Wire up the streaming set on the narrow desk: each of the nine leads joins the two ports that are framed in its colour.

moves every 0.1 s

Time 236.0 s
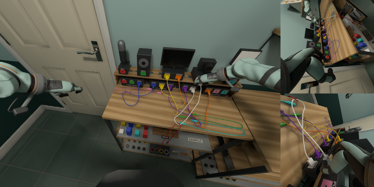C548 R584607362506590542401499515008t514525591i515553592m505538552e621547274 L425585324484590541407500462015t514480590i514441592m505463562e367529241 E500541

hold
hold
hold
hold
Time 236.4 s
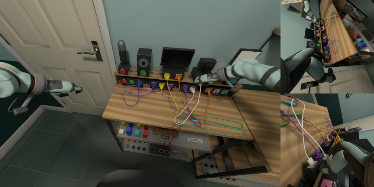C548 R584607362506590542401499515008t516525591i515553591m505538552e621547274 L425585324484590541407500462015t514480590i514441592m505463562e367529241 E500541

hold
hold
hold
hold
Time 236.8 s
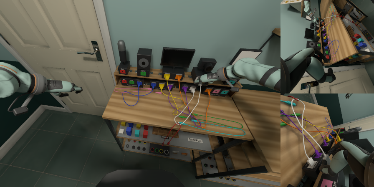C548 R584607362506590542401499515008t516525591i515553591m505538552e621547274 L425585324484590541407500462015t514480590i514441592m505463562e367529241 E500541

hold
hold
hold
hold
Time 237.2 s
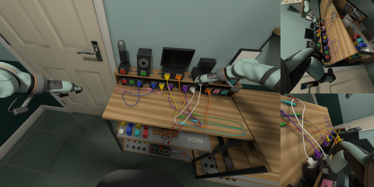C548 R584607362506590542401499515008t516525591i515553591m505538552e621547274 L425585324484590541407500462015t514480590i514441592m505463562e367529241 E500541

Rt499508497
hold
hold
hold
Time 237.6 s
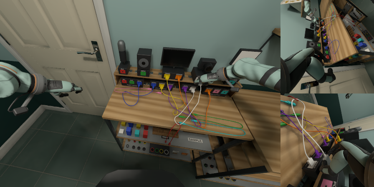C548 R584607362506590542401499515008t515525591i515553591m505538552e621547274 L425585324484590541407500462015t514480590i514441592m505463562e367529241 E500541

hold
hold
hold
hold
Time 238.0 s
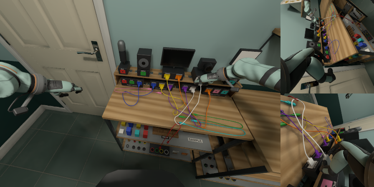C548 R584607362506590542401499515008t515525591i515553591m505538552e621547274 L425585324484590541407500462015t514480590i514441592m505463562e367529241 E500541

hold
hold
hold
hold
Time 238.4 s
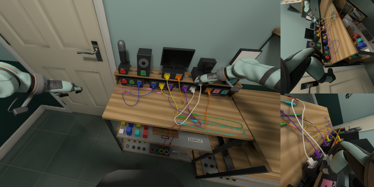C548 R584607362506590542401499515008t515525591i515553591m505538552e621547274 L425585324484590541407500462015t514480590i514441592m505463562e367529241 E500541

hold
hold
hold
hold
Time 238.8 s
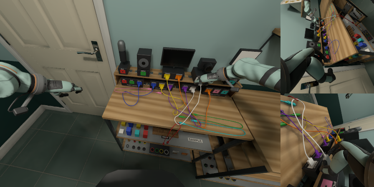C548 R584607362506590542401499515008t515525591i515553591m505538552e621547274 L425585324484590541407500462015t514480590i514441592m505463562e367529241 E500541

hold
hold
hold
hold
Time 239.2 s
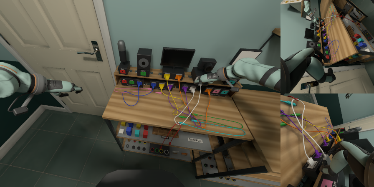C548 R584607362506590542401499515008t515525591i515553591m505538552e621547274 L425585324484590541407500462015t514480590i514441592m505463562e367529241 E500541

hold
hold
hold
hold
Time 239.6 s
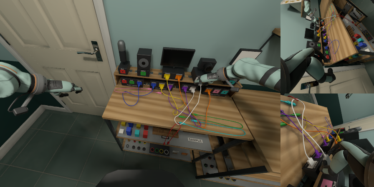C548 R584607362506590542401499515008t515525591i515553591m505538552e621547274 L425585324484590541407500462015t514480590i514441592m505463562e367529241 E500541

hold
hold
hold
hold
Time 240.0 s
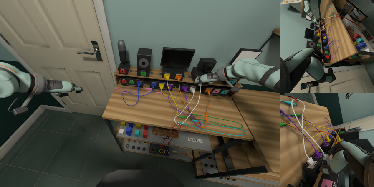C548 R584607362506590542401499515008t515525591i515553591m505538552e621547274 L425585324484590541407500462015t514480590i514441592m505463562e367529241 E500541

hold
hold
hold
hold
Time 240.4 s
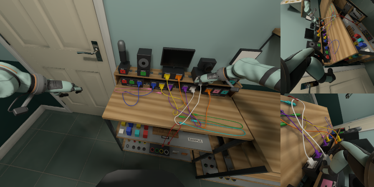C548 R584607362506590542401499515008t515525591i515553591m505538552e621547274 L425585324484590541407500462015t514480590i514441592m505463562e367529241 E500541

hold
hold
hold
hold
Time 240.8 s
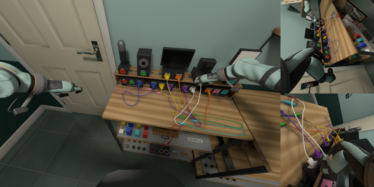C548 R584607362506590542401499515008t515525591i515553591m505538552e621547274 L425585324484590541407500462015t514480590i514441592m505463562e367529241 E500541

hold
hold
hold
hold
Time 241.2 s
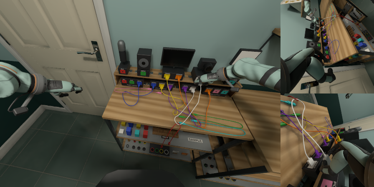C548 R584607362506590542401499515008t515525591i515553591m505538552e621547274 L425585324484590541407500462015t514480590i514441592m505463562e367529241 E500541

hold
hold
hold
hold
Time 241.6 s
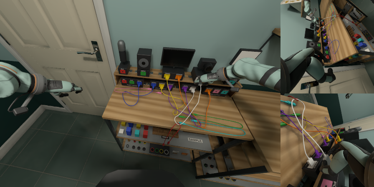C548 R584607362506590542401499515008t515525591i515553591m505538552e621547274 L425585324484590541407500462015t514480590i514441592m505463562e367529241 E500541

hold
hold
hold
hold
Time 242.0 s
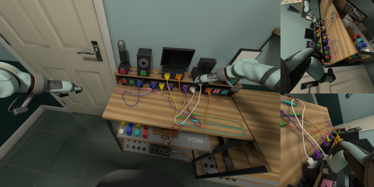C548 R584607362506590542401499515008t515525591i515553591m505538552e621547274 L425585324484590541407500462015t514480590i514441592m505463562e367529241 E500541

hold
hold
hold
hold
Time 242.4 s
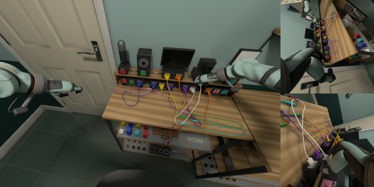C548 R584607362506590542401499515008t515525591i515553591m505538552e621547274 L425585324484590541407500462015t514480590i514441592m505463562e367529241 E500541

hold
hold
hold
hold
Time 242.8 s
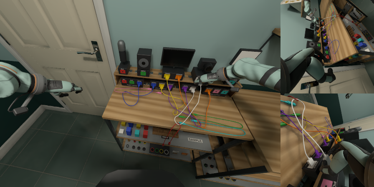C548 R584607362506590542401499515008t515525591i515553591m505538552e621547274 L425585324484590541407500462015t514480590i514441592m505463562e367529241 E500541

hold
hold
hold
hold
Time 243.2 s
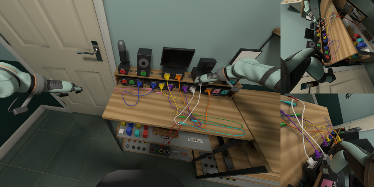C548 R584607362506590542401499515008t515525591i515553591m505538552e621547274 L425585324484590541407500462015t514480590i514441592m505463562e367529241 E500541

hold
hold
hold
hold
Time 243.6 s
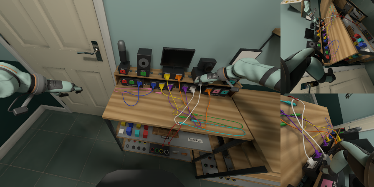C548 R584607362506590542401499515008t515525591i515553591m505538552e621547274 L425585324484590541407500462015t514480590i514441592m505463562e367529241 E500541

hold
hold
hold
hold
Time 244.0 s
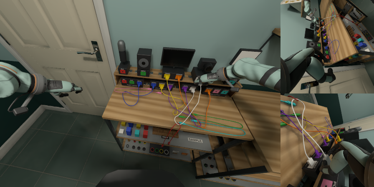C548 R584607362506590542401499515008t515525591i515553591m505538552e621547274 L425585324484590541407500462015t514480590i514441592m505463562e367529241 E500541

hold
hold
R501497503499499499500t499507497
R501496507498499498500i502492496
